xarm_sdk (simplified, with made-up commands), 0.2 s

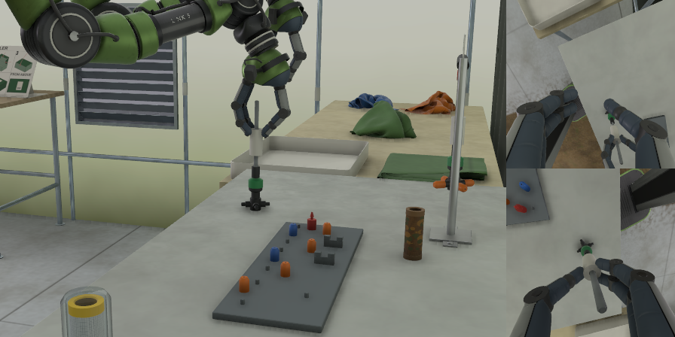R 548 33 161, -12 6 -99, -92 37 14, 12, tips 0 -15 144, 12 15 145, -12 13 146. L 603 210 254, -7 7 -99, 71 -70 -10, 38, tips 0 28 145, 12 -27 147, -12 -27 147. Base. Camera 454 -1258 380, 6 97 -22, 100 -6 1
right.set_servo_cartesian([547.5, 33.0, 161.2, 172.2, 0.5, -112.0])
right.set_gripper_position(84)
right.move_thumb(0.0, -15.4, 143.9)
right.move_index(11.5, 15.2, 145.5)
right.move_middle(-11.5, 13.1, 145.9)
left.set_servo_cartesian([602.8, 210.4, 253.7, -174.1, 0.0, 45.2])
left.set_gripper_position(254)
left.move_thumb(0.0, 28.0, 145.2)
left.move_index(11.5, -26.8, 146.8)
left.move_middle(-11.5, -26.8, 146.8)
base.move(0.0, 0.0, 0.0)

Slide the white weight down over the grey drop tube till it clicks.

right.set_servo_cartesian([547.6, 32.8, 132.1, 172.2, 0.6, -112.0])
right.set_gripper_position(0)
right.move_thumb(0.0, 13.2, 128.3)
right.move_index(11.5, -11.5, 131.6)
right.move_middle(-11.5, -14.6, 131.0)
left.set_servo_cartesian([602.8, 210.4, 253.8, -174.1, 0.0, 45.2])
left.set_gripper_position(258)
left.move_thumb(0.0, 28.0, 146.0)
left.move_index(11.5, -27.2, 146.9)
left.move_middle(-11.5, -27.2, 146.9)
